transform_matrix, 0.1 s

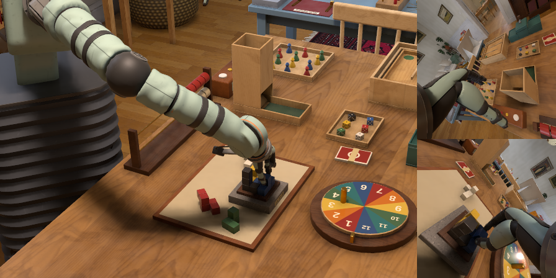R 457 -504 76, 8 -3 -100, 70 72 4, 8, tips 14 23 105, 14 50 105, 5 38 52. L 513 -3 337, 0 0 -100, -100 0 0, 81, tips 13 10 103, 18 -89 104, 3 -89 105. Base. Camera -13 -1770 1038, 21 82 -53, 96 -28 -5
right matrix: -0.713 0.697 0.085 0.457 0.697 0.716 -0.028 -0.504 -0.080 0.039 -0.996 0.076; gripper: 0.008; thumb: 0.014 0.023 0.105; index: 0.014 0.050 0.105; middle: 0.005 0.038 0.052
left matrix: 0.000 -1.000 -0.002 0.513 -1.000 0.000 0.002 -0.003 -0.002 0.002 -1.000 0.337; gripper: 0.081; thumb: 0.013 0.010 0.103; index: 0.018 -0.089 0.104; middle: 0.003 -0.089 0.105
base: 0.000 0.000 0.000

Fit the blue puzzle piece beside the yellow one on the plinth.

right matrix: -0.713 0.696 0.084 0.457 0.696 0.717 -0.028 -0.504 -0.079 0.038 -0.996 0.074; gripper: 0.000; thumb: 0.014 0.031 0.102; index: 0.015 0.042 0.103; middle: 0.005 0.037 0.053
left matrix: 0.000 -1.000 -0.002 0.514 -1.000 0.000 0.001 -0.003 -0.001 0.002 -1.000 0.336
